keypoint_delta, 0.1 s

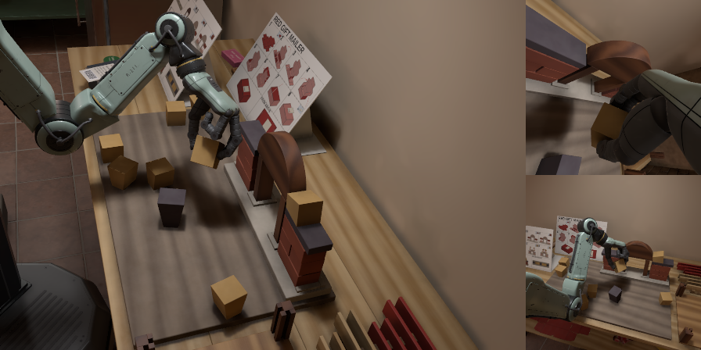R -37 704 922, -13 91 -39, 95 1 -30, 48, tips 20 22 149, 31 89 150, 8 89 150, -13 51 67. Base. Camera 926, 8 64 76, 99 -12 0

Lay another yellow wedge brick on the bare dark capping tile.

R512492535520489464496488485t501529493i499485497m499485496r500500500 B500500500
